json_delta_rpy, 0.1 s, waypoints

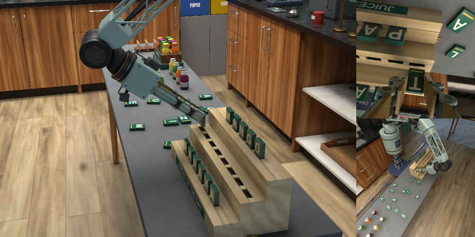R 721 -318 152, -79 0 -62, 0 -100 0, 35. Camera 1034 858 642, -20 -90 -39, -97 23 -2

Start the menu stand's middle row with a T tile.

{"arm": {"position": {"x": 0.0, "y": 0.0, "z": -6.4}, "grip": 0.15}}
